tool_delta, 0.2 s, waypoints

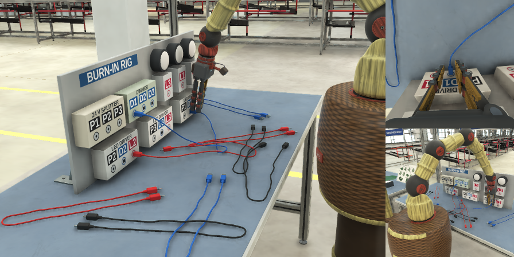R 4 496 1608, -19 98 9, -43 0 -90, 30. Camera 558, -1 35 94, 100 4 0

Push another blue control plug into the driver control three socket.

R516494482505500525500
